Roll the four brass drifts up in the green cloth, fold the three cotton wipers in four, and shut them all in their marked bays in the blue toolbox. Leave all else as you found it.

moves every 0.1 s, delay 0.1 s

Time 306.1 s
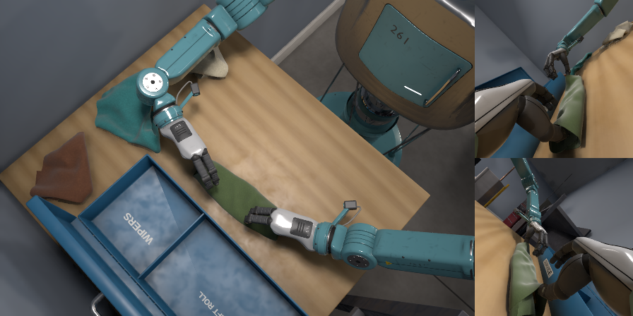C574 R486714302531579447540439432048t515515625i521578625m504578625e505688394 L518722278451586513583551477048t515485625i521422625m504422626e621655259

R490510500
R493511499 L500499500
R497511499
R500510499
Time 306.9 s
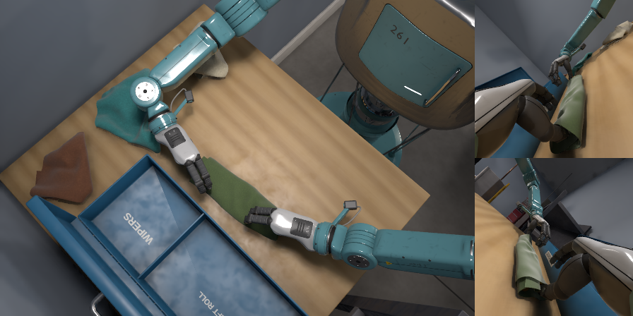C574 R483721301531579447540438432048t515515625i521578625m504578625e505686389 L518722278451586513583551477048t515485625i521422625m504422626e621655258

hold
R500500499
R501500498 L499500501
R503499497
R504499497 L499500501
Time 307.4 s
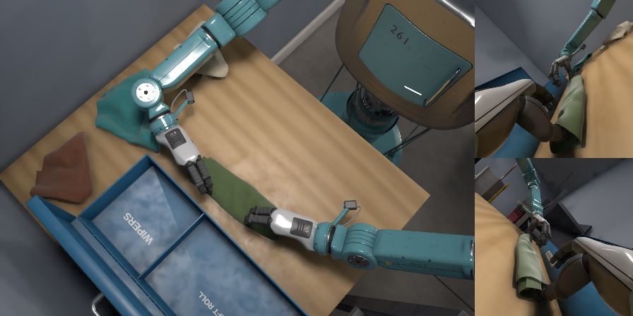C574 R483721301531579447540439432048t515515625i521578625m504578625e506686388 L518722278451586513583551477048t515485625i521422625m504422626e621655259

R504500498 L499500501
R503500498 L499500501
R503500497 L499500501
R503500497t501501500 L499500501
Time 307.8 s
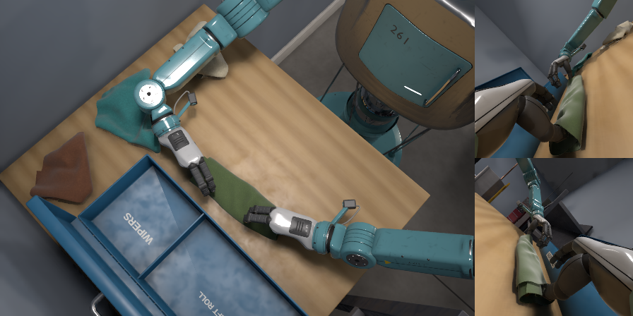C574 R485721300531579447540439432049t515515625i521578625m504578625e506687388 L518722278451586513583551477048t515485625i521422625m504422626e621655259

R504500497 L498500501
R504500497
R504500498t501501499 L499500501
R503500498 L499500501
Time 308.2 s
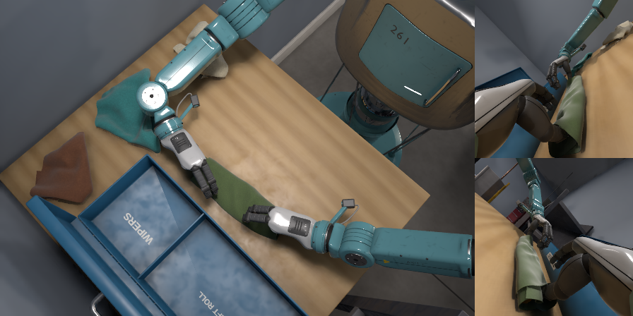C574 R486721299531579447540439432048t515515625i521578625m504578625e507687388 L517722279451586513583551477049t515485625i521422625m504422626e620655259

R503500497 L499500501t501499500
R503500497
R504500497 L499500501t501499499
R504500497 L498500501
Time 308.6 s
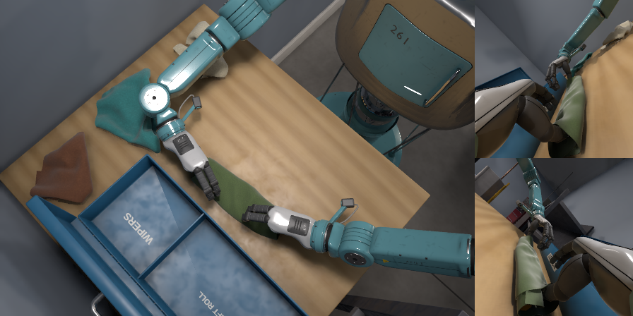C574 R487721298531579447540439432048t515515624i521578625m504578625e508688388 L517722279451586513583551477048t515485625i521422625m504422626e620656259

R503500498t501501501
hold
Lt501498500
hold
